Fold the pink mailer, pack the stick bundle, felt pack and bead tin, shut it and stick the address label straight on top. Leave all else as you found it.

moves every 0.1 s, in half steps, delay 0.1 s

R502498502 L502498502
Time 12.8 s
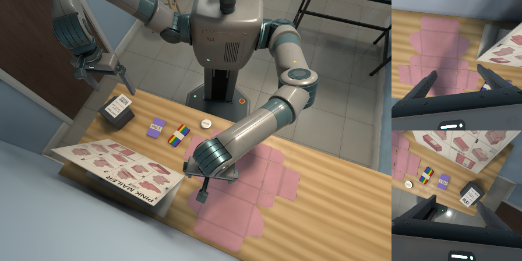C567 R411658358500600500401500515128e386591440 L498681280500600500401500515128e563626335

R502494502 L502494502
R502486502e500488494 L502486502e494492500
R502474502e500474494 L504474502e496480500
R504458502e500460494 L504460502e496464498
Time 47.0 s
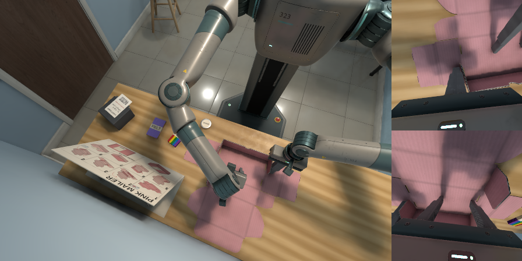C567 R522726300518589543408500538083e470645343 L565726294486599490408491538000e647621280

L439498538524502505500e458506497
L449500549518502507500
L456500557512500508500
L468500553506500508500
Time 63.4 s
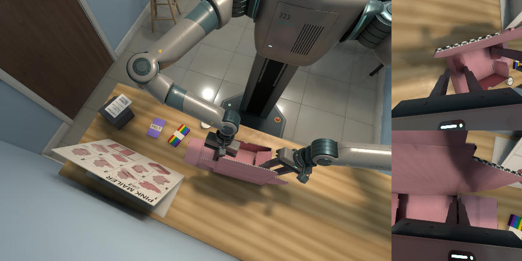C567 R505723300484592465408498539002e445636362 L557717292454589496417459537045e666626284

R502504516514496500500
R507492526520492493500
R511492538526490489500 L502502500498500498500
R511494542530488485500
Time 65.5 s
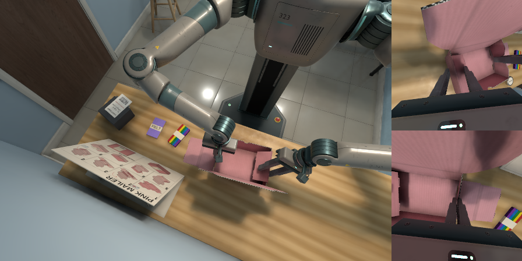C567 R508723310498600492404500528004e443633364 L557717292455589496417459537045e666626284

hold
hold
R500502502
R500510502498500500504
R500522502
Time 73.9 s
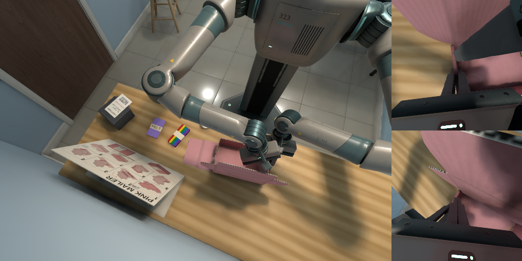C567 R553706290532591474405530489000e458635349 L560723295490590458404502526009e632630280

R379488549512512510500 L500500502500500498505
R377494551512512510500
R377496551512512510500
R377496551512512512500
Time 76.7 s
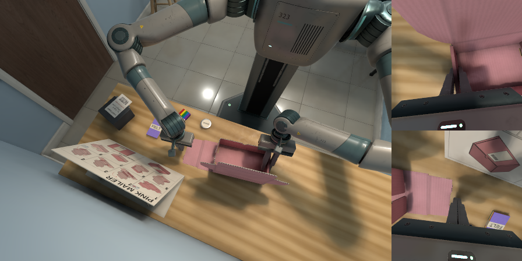C567 R467726322500600500403500526000e426632392 L560723296491590458404503526014e631630280

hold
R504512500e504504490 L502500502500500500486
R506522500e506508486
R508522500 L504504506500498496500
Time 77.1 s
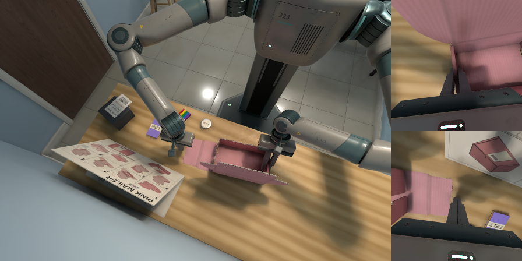C567 R467726322500600500403500526000e426632392 L560723296491590458404502526010e631630280

R512512498 L504506508500498492500
R520502497 L504508508
R530502495 L504508506
R530502495
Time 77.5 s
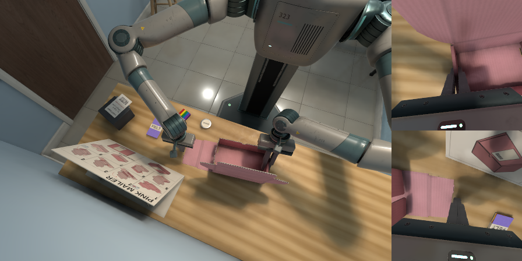C567 R469728321499600500403499526000e428633389 L560723297492590458403503525009e630630280

R524498495
R524488495498500494500
R526472495496500492500
R530454493496500486500 L500508502500500494500
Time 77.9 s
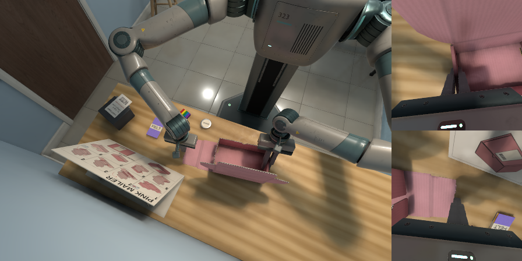C567 R470728321498600501404498527000e428633388 L560723297492590458403503525010e631630280

R538444491494498484500
R550444487495498482500
R562454486495498480500
R568484484493500472500e500508502
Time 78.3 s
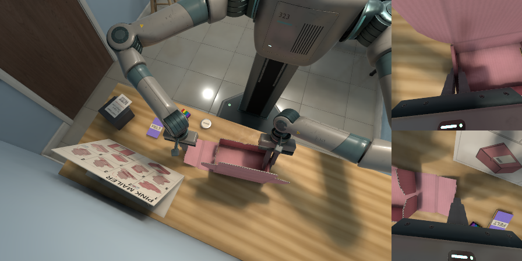C567 R473720320503600499404504526000e427630390 L561723297492590458403503525010e631630280

R566512484491500464500e496524516
R552510487489500460500
R542480487487500460510
R546454487487500462500
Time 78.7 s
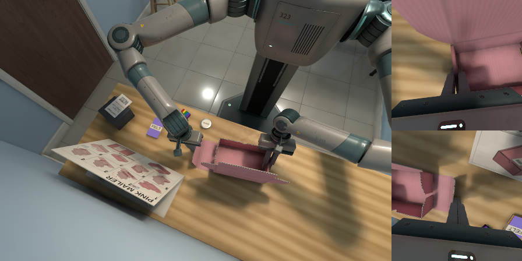C567 R483719318520598495406521526000e427632391 L561723297492590458403503525009e630630280

R556444486489500466536
R567452482487502472500
R573466480485502476540
R583488478485502482527
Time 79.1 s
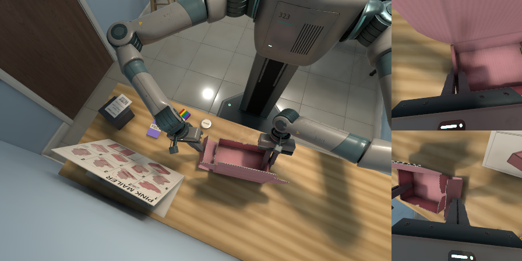C567 R491711315539591489412541524017e425633396 L560723297492590458403503525009e630630280

R589504476484502488500e511520476
R587508478486502496500
R577506482488502502500
R550504489490502504500
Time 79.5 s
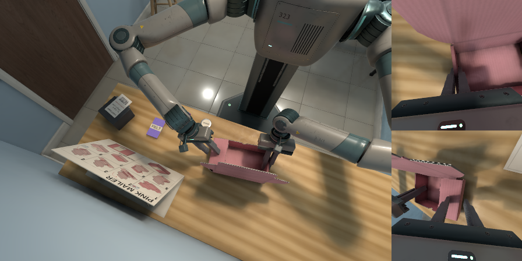C567 R505710312546586480416550521044e426636394 L560723297492590458403503525009e630630280

R524508497490504506500
R506528502490504516500
R504548502489506524500
R504546502493504522500
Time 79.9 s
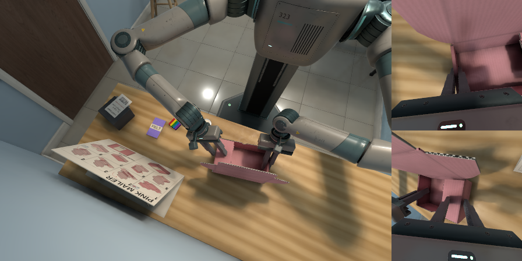C567 R510711310542587473414548519044e427637391 L560723297492591458403503525009e630630280

R504532502
hold
hold
hold
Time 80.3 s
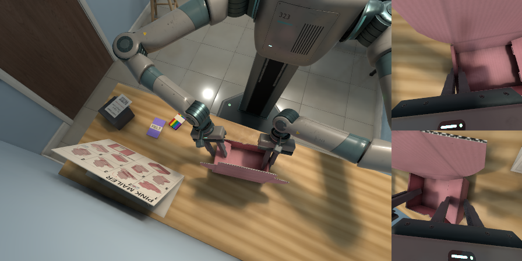C567 R510717310533589470410540519044e429639388 L560723297492591458403503525009e630630280

hold
L502506502
R502504502500500500500
R504510504498502512500
R504520504493502528490
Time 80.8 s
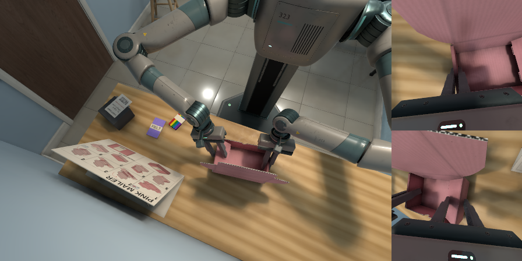C567 R511717310533589470410540519044e429639388 L560723297492591458403503525009e630630280

R502524504493504538485e528506447
R504526504491504540500e534508439
R506526502493506538500
R502528502493506538490
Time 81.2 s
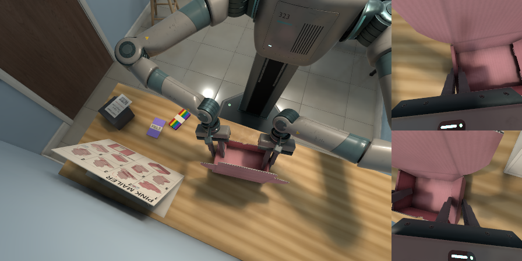C567 R509719311515593466405523520031e432639382 L560723297492591458403503525009e630630280

R494522502493508538490
R492520504493508536490
R490516504495506526490
R494512502498502514490
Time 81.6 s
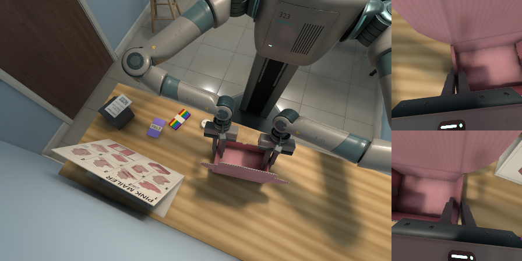C567 R508721311492592461403501524019e439641372 L560723297492591459403503525009e630630280

R498512502500500504491
R500510502500500502492
R500510502500502502492
R500508502502502502493
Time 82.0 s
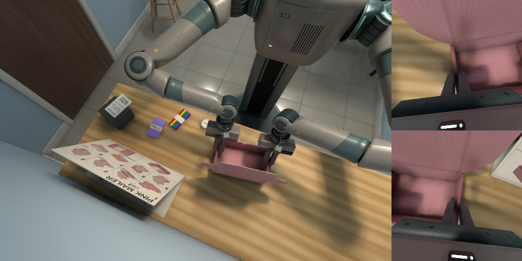C567 R507722311487590459403497524014e440642370 L560723297492591459403503525009e630630280

R502508502502502504493
R502508502502500504494
hold
hold
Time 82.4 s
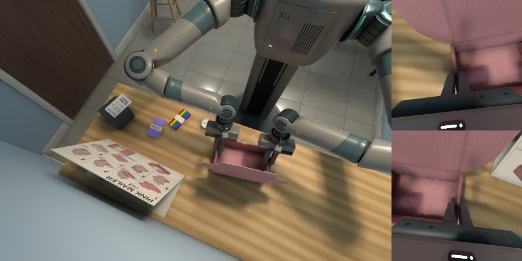C567 R507722311488590459403498525012e440642371 L560723297492591459403503525009e630630280

hold
hold
hold
hold
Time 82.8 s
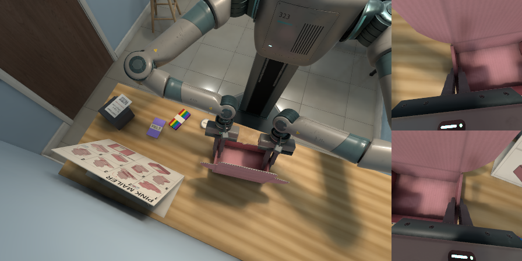C567 R507722311488590459403498524011e440642371 L560723297492591459403503525009e630630280

hold
hold
R504506500
hold
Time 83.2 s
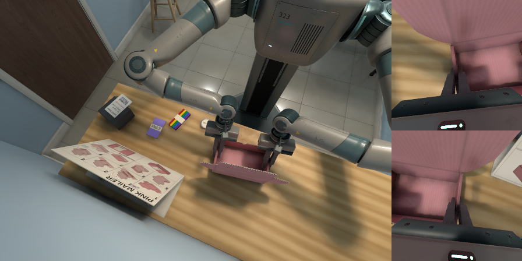C567 R507722311488590459403498524010e440642371 L560723297492591459403503525009e630630280

hold
hold
hold
hold
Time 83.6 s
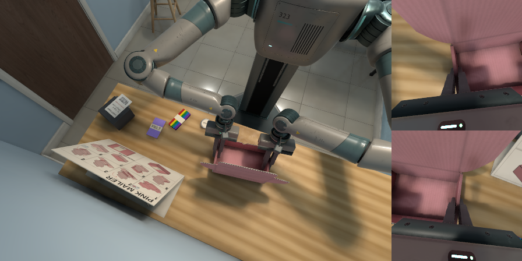C567 R507722311487590459403498524010e440642371 L560723297492591459403503525009e631630280

R504506500500502504495
hold
hold
hold
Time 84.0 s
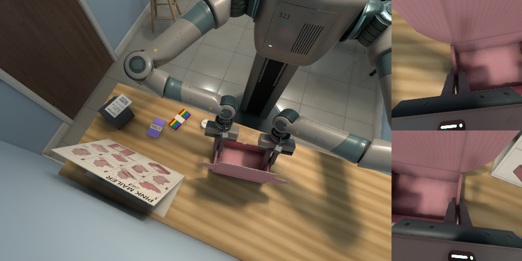C567 R507722311488590459403498524009e439642371 L560723297492591459403503525009e631630280

L500502502498502494523
L500496504
R502506502502502504500 L502476510498500494500
R498506502502500504500 L505448520
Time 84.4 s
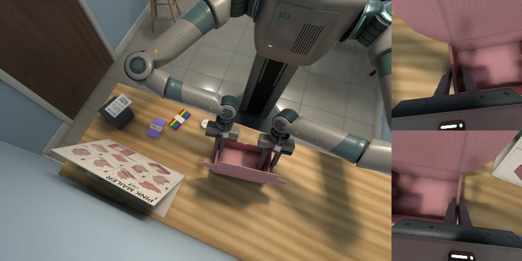C567 R508722311488590459403498525008e440642370 L560723297493591458403505525032e629630281

L507420536e488450498
L503400544500502500500e484434498
L467406543506508506500e480436501
L427424534512518512500e480450503
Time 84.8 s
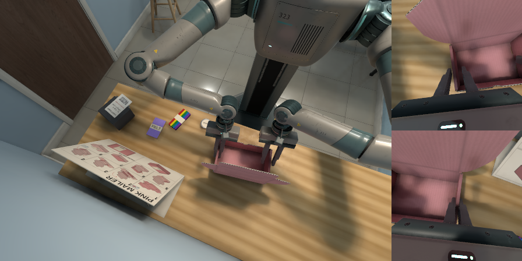C567 R508722311488590459403499524008e440642371 L561710303494591458403505526032e626620280

L392454515518524516500e486472502
L374476496519526519468
L366490482519528521500
L363498478519528523500
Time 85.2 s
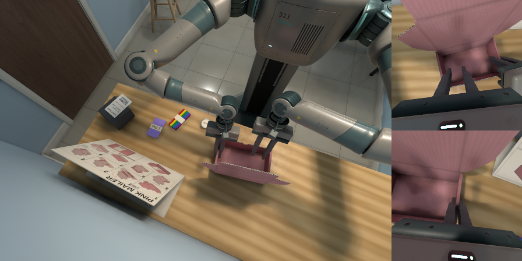C567 R508722311488590459403499524008e440642371 L543703305481593469408494538009e623618281

L363502480519528523500
L362506484519528523500e468532505
L366518494517528522500e462540507
L374528502517526522500
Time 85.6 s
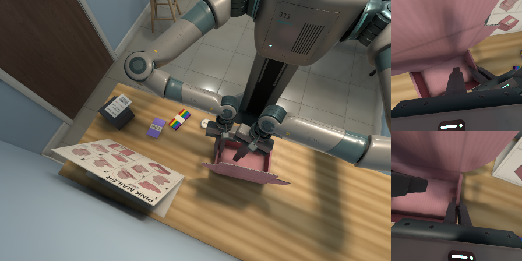C567 R508722311488590459403499524008e440643371 L520703302467593483416479550000e618622282

L412526508512518516500
L454514505506510510500
hold
hold
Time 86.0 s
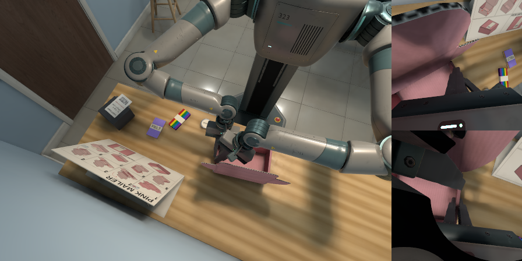C567 R508722311488590459403499524008e440643370 L506707302458591493423469557000e613627283

L502500500
hold
hold
hold
L504500500
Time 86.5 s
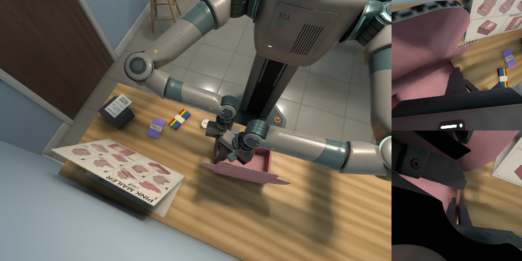C567 R508722311488590459403499524008e440643370 L506707302457590493424468557000e614628283

hold
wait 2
R498506504502500506506 L506512500500502500500
L508524498
L508536498
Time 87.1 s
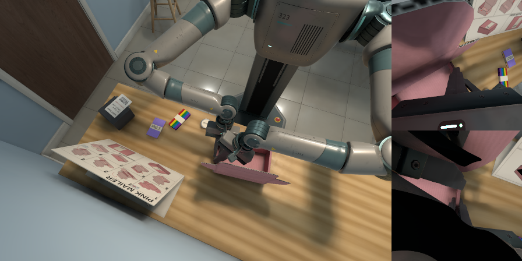C567 R508722311488590459403498524009e440643370 L506708302457590494424468557000e614628283

L506538498
L506548498
R498504502502502502506 L506558498
L504558498500500496500
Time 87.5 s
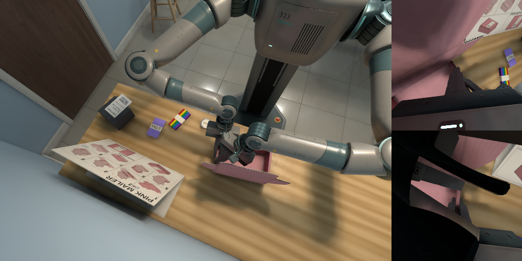C567 R508723311487590459403498524010e440643370 L506710302455589494425467558000e615631282

R498502502502500504506
hold
hold
R498502502502500502500
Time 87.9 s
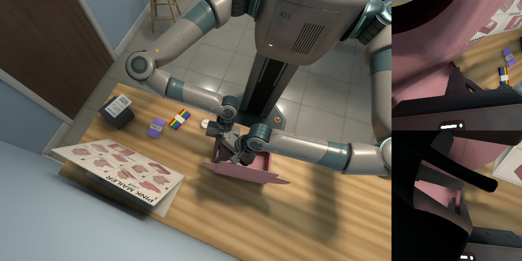C567 R508723311487590459403497525009e440643370 L506710302454589495426465558000e616632282

hold
hold
hold
hold
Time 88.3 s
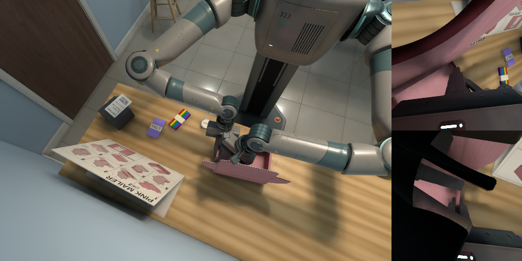C567 R508723311487590459403497525009e440643370 L506710302454589495426465558000e617633282

hold
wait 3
R498502502502500502490 L504548500
L504522500e482496503
L506492500e490476500
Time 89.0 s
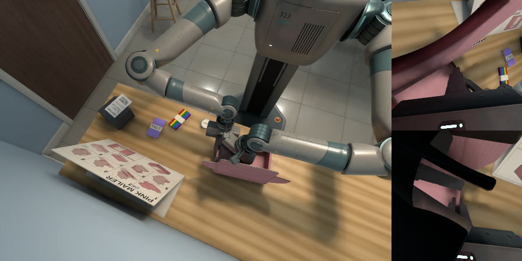C567 R508723311487590459403498524009e440643370 L506710302454589495426465558000e617633282

L526462499e506460496
R498502502502500504523 L550438499496498494500e532448491
L578434500496490486500e538434489
R502496506 L600454501497482474500
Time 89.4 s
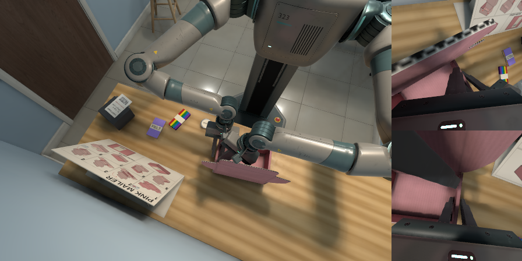C567 R507723311487590459403497524032e440643370 L511705301457590494424468557000e618627282

R506470516e500480494 L610474499497472462500
R507444526 L608476497497470458500
R513414538 L584448502499476468500
R511400548 L560412510501492480500
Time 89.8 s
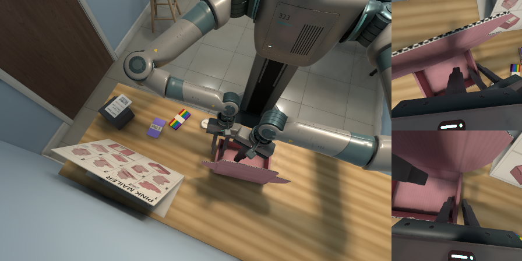C567 R508718314486590459403496524032e440641369 L528699301477596487412485546000e621616281

R486408554e473444527 L548384513500524486500
R452432557502504500500e450446563 L552380515500558486500
R420460560508512496500 L576404508498582484500
R402480565514522492500 L600434499499594482500
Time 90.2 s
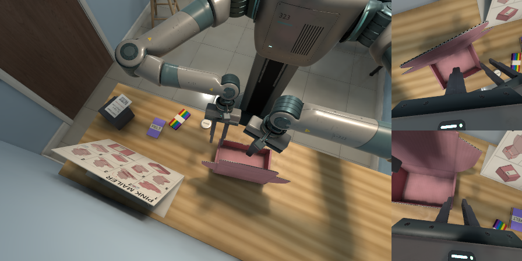C567 R503703324486591460404497526032e433630378 L538679303484598491424494564000e629601282

R400492573518530489500 L620464487501598482500
R406496583520532487540 L631482482501598482500e612498503
R413498592520534487540 L637494480501598482500e610504507
R419498598520534487523 L637496480501598482540
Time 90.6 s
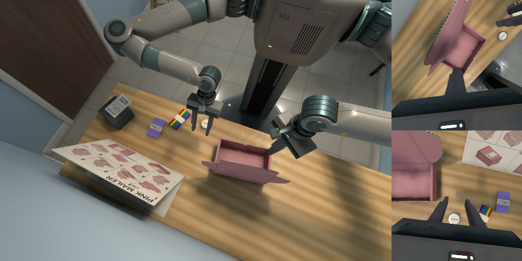C567 R488702335487595471408500540067e425627393 L556675300489599497463499593000e643600282

R421500602520534487500 L637498482501596482500
R421502602520534487500e476482629 L637498482501590482500
R423512600520534487500 L637498480500562488500
R429528590520532489500 L629498482500534492500
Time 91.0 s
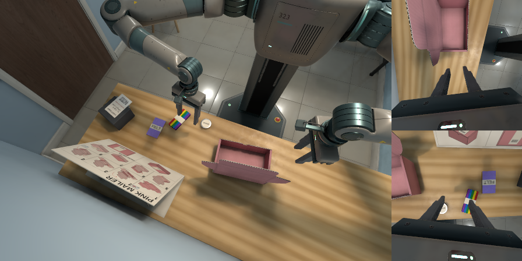C567 R474702351491598485418501557075e419625416 L578675297498600500517500599040e661601284

R446562565514524492500 L594498487
R465586535508512496500
R482574513
hold
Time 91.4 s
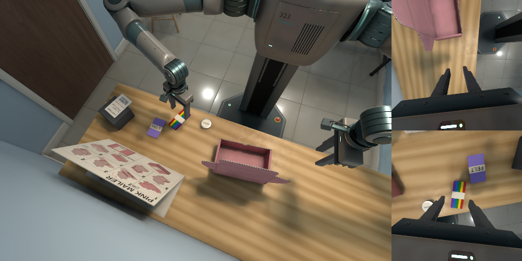C567 R465713361494600493426500567075e418626431 L593674295500600500526500597040e677603289

hold
R502500502
hold
hold
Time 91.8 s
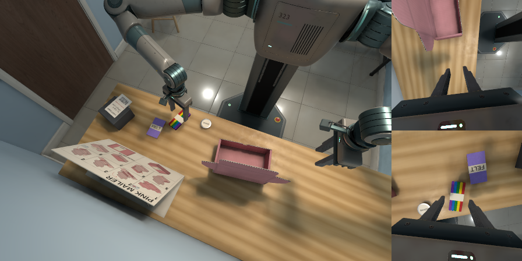C567 R464716361494600493426500567075e418628431 L593674295501600500525500597040e677603289

hold
L502500500
R500500500
hold
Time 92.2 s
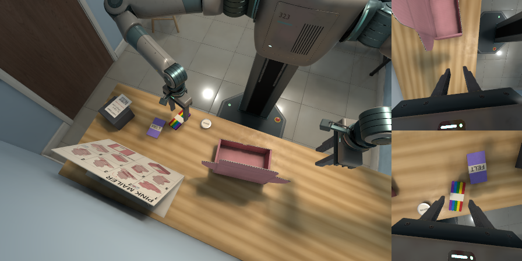C567 R464716361494600493426500567075e419628431 L593674295501600500525499597040e677603289

hold
hold
R498534498500498500500
R494566496
R494574496
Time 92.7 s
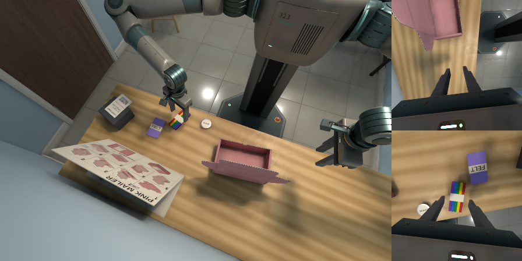C567 R464721361494600494426500567075e419630430 L593674295501600500525500597040e677603289

R496554496500498500500
R498526498
hold
hold
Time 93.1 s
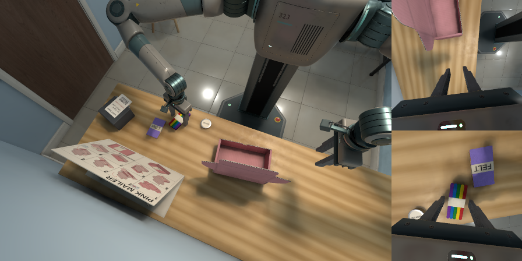C567 R463728360494600494425500566075e419633429 L593674295501600500525499597040e677603289

hold
R502500502500500500492
hold
R502498502500500500492
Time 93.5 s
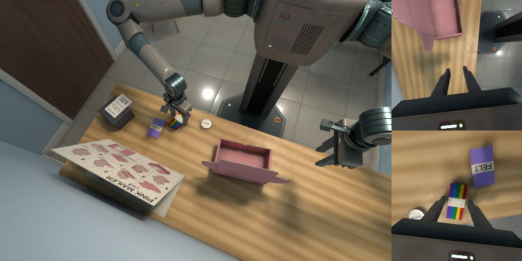C567 R463728360494600494425500566067e419633429 L593674295501600500525500597040e677603289

R502498502500500500492
R502498502500500500492
R502498500500500500492
R500498500500500500492
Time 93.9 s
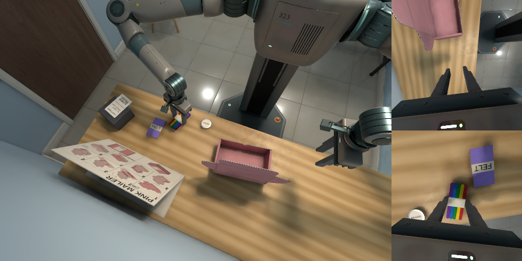C567 R463728360494600494425500566051e419633429 L593674295501600500525500597040e677603289

R500498500500500502492
hold
R502498502500500500492
R502490502
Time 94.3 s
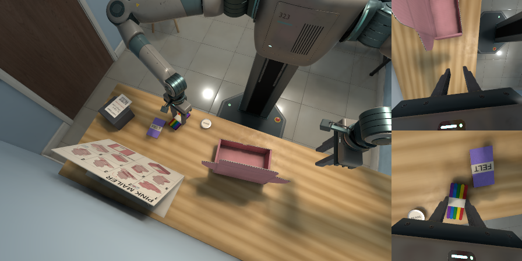C567 R463728360494600494425499566050e419633429 L593674295501600500525500597040e677603289

R504476504
R504452504e498480506
R506426506e498468508
R506426506
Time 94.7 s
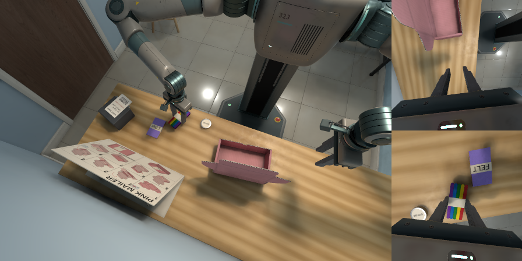C567 R463723361494600494425500566050e419632430 L593674295501600500525499597040e677603289

R506448506
hold
hold
hold
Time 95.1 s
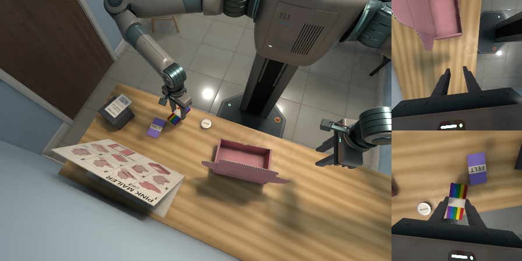C567 R464715361494600494425500566050e418628431 L593674295501600500525500597040e677603289

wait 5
R502498502
hold
hold
R508454502
R520416497
